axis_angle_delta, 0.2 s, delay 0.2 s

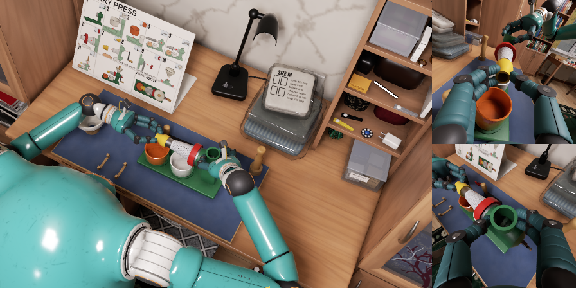R 456 -189 183, 54 54 -64, 71 -70 1, 38, tips 0 -28 146, 12 27 147, -12 27 147. L 457 8 135, 4 -100 -6, -97 -5 26, 14, tips 0 16 144, 12 -14 146, -12 -15 146. Base. Camera -270 -451 1442, 51 18 -84, 45 -89 8

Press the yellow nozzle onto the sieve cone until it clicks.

right position: 0.0 0.0 0.0; rotation: 0.70 -0.70 -0.17 0.1; gripper: 2.1; thumb: 0.0 3.7 -1.8; index: 0.0 -3.0 -1.2; middle: 0.0 -3.1 -1.2
left position: 0.0 -1.2 0.0; rotation: -0.17 0.29 -0.94 0.1; gripper: 0.1; thumb: 0.0 -3.1 -1.8; index: 0.0 2.6 -1.3; middle: 0.0 3.0 -1.6
base: 0.0 0.0 0.0
